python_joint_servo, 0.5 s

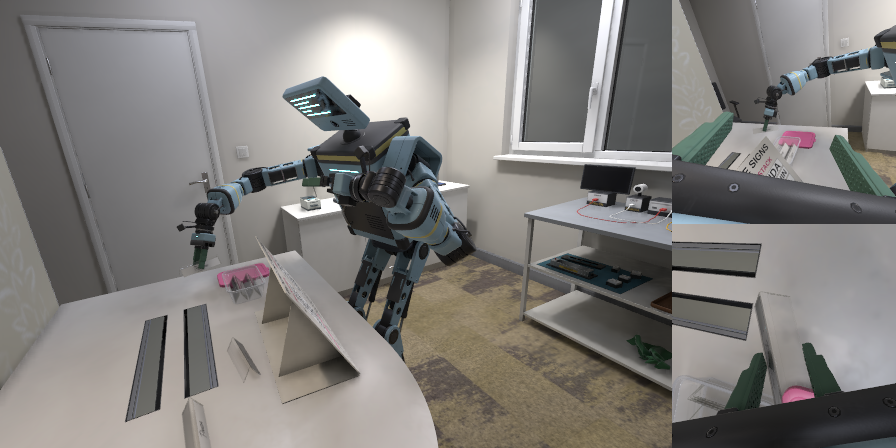R joints 106 39 -96 70 -94 50 25, 686 -269 112, 40 21 -89, 16 -98 -15, 42. L joints 56 48 4 105 -50 80 -67, 459 275 423, 13 -99 -7, -92 -9 -39, 110. Torso joints 426. Base. Camera 969 984 580, -58 -76 -29, -78 62 -8
right.servo_j([1.857, 0.689, -1.679, 1.220, -1.645, 0.880, 0.431])
right.gripper.move(0.042)
left.servo_j([0.974, 0.839, 0.077, 1.825, -0.878, 1.391, -1.169])
left.gripper.move(0.110)
torso.move(0.426)
base.move(0.000, 0.000, 0.000)

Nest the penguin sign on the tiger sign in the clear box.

right.servo_j([1.820, 0.708, -1.636, 1.330, -1.542, 0.902, 0.091])
right.gripper.move(0.040)
base.move(0.000, 0.000, 0.001)
